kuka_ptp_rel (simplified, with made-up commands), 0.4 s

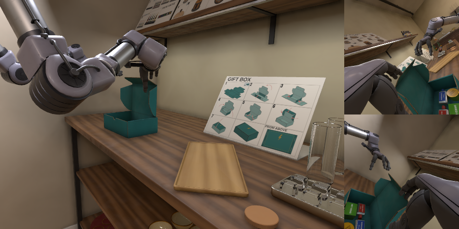R joints 1 30 121 69 -52 -32, 516 -222 234, 42 41 -81, 57 57 59, 62, tips 15 8 124, 24 85 125, 5 86 126, -14 86 122, -36 86 109. L joints 32 6 85 74 -85 -60, 600 90 234, 16 -57 -81, -21 78 -59, 96, tips 15 12 123, 26 -106 124, 5 -107 126, -16 -106 122, -40 -103 103. Torso joints 658. Base. Camera -159 -817 266, 81 55 -18, 56 -83 1

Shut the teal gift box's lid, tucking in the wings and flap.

R: PTP_REL {A1 9.59, A2 -4.83, A3 -11.03, A4 -1.59, A5 -3.85, A6 -3.54}
R: GRIP(90.6)
R: SET_thumb({thumb_x -0.1, thumb_y -13.8, thumb_z -0.4})
R: SET_index({index_x 1.3, index_y 13.5, index_z 0.1})
R: SET_middle({middle_x 0.0, middle_y 13.5, middle_z -0.4})
R: SET_ring({ring_x -1.5, ring_y 13.1, ring_z 0.1})
R: SET_little({little_x -3.2, little_y 12.7, little_z -4.3})
L: PTP_REL {A1 9.83, A2 -3.25, A3 -17.15, A4 -3.97, A5 3.86, A6 -5.96}
